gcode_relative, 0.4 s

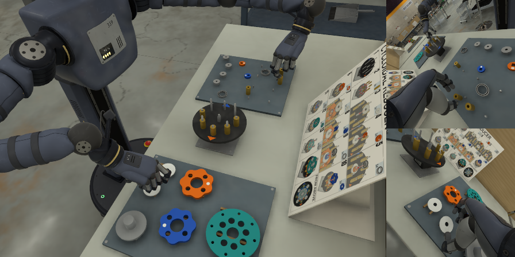R 449 -285 33, 0 0 -100, 90 43 0, 32, tips 15 15 108, 16 79 109, 6 43 75, -10 40 66, -22 39 60. L 599 284 56, 0 0 -100, 26 97 0, 26, tips 15 -27 124, 23 -67 125, 6 -67 125, -10 -40 66, -21 -39 60. Base. Camera 830 -571 707, -41 55 -73, 85 51 -9

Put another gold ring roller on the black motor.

T1 G91 G1 X0.0 Y0.0 Z0.0 A0.0 B0.0 C0.0 S31.9
T2 G91 G1 X0.5 Y-0.3 Z-5.7 A0.0 B0.0 C0.3 S25.8
